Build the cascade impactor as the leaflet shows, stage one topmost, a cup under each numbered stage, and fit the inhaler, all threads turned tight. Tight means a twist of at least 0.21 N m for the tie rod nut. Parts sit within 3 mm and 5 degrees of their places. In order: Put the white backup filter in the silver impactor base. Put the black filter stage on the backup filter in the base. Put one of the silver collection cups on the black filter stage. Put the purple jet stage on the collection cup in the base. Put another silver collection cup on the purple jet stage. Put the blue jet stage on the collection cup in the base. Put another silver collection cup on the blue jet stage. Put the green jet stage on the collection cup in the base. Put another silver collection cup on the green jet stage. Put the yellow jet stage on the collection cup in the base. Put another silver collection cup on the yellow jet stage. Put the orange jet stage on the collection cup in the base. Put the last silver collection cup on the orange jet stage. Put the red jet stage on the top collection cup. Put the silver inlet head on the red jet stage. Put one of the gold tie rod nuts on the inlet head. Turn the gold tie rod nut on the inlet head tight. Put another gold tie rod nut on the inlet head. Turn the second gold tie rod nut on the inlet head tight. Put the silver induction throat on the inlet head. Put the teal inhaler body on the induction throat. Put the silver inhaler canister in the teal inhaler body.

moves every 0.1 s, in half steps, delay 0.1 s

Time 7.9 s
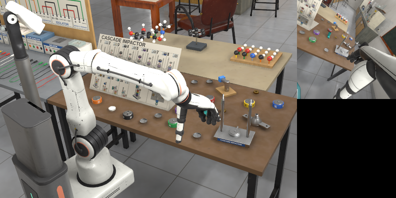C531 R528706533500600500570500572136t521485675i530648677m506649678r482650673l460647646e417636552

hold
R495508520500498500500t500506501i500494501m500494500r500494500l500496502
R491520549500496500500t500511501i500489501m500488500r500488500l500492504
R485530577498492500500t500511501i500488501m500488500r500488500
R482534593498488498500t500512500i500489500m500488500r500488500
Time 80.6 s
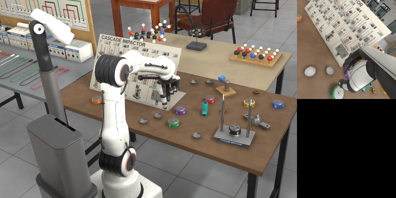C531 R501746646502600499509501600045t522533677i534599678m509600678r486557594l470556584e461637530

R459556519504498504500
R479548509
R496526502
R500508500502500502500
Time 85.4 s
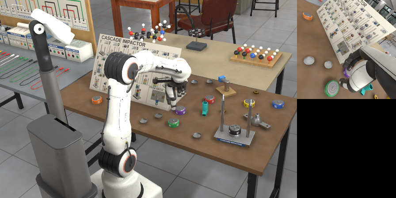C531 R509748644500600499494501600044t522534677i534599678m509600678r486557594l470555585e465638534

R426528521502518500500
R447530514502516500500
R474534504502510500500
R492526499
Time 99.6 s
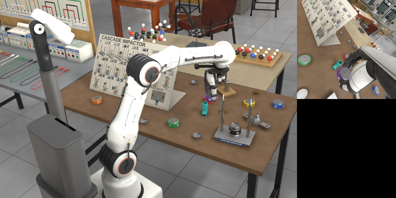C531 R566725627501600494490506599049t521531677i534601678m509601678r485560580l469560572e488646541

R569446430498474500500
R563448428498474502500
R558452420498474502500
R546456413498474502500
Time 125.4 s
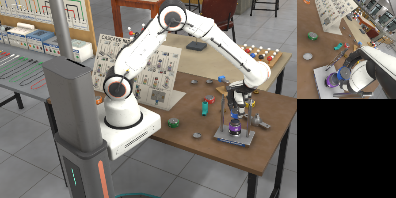C531 R585737599502600500476500597048t521532676i534601678m509601678r485561579l469560572e516608574

R491530479498488504500
R495520490
hold
R498498500
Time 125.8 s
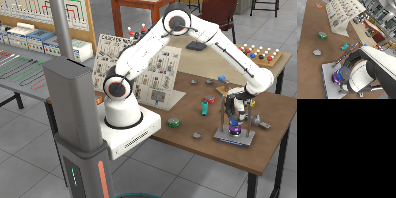C531 R584741596501600500471500596048t521532676i534601678m509601678r485561579l469560572e519611573

hold
hold
hold
R498502500
R498508498
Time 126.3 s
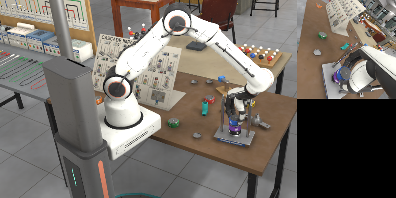C531 R584741597500600500471501596048t521532676i534601678m509601678r485561579l469560572e519611573

R496510498500498502500
R498508500
R498506500500500500500
R498504500
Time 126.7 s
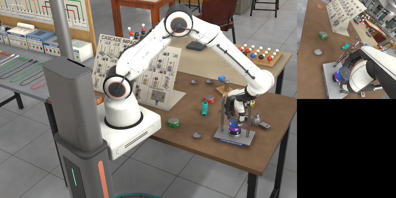C531 R584744596499600500470500595048t521532676i534601678m509601678r485561579l469560572e521613573

hold
R498500500
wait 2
R498498500t500510498i499495499m500495499
R498496500t500503500i500498500m500498500
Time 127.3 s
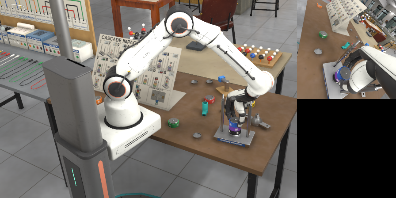C531 R584744596499600500470500595048t521532676i534601678m509601678r485561579l469560572e521613573

Rt500499500i500501500m500501500
R498492500t500499500i500501500m500501500
R498468500t500499500i500502500m500502500
R498444504t500498500i500502500m500503500
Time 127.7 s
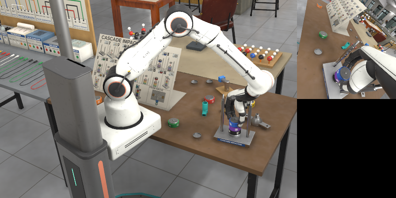C531 R584741596500600500470500595051t521530677i534602678m509602678r485561579l469560572e519611573

R495448518500502500500t500497500i500504500m500504500r500499502l500499502
R491468540500506500500t500504500i500496500m500496500r501496515l501496512
R491488572500510500500i500496499m500497499r501496514
R487500597500512500500t500503500i500497500m500498500
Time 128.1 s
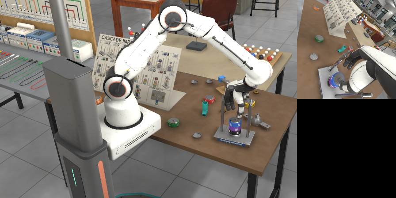C531 R583734605500600500474500597048t521531677i534601678m509601678r486557591l469556582e514607577

R485508609500512500500t500502500i500499500m500499500
R487508609500512500500t501506499i499497500m500496500r500500498l501500499
R487510607502512498500t500501500i500499500m500499500r499500500l501500501
R487512609502512498500t500506499i500497499m500497499r500500499l501500499
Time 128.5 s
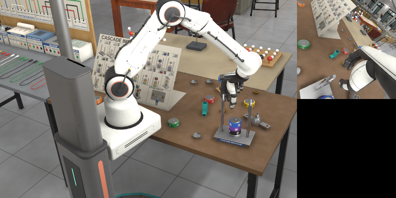C531 R581736629499600498483501599042t522536676i533599678m509599678r486557592l470556583e513606586

R487512609502512498500t500498500i500501500m500501500r500500501l500500501
R487512609504512496500r500500501
R485512611504512496500
R485512607502512498500
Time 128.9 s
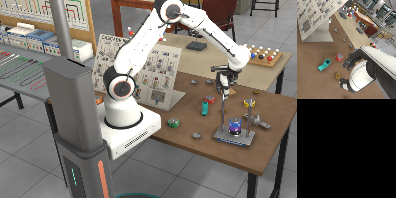C531 R578739653499600498492502600044t522534676i533599678m509600678r486557594l470556584e512607596

R487514609502512498500
R489514611504512498500
R487514609504512496500
R487512611504512496500
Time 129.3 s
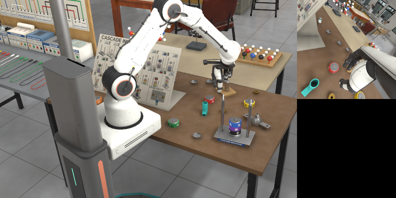C531 R576743677499600498501502600044t522534676i533600678m509600678r486557594l470556584e512611607

R487512611504514498500
R489512607502512498500
R491514610502512496500
R492516612504512496500
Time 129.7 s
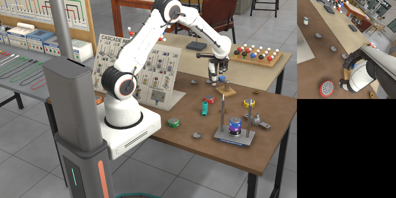C531 R573746701499600498511502599044t522534676i533600678m509600678r486557594l470556584e511617619

R497518610504514498500
R501520608502514498500
R501522600502514496500
R502526590504514496500
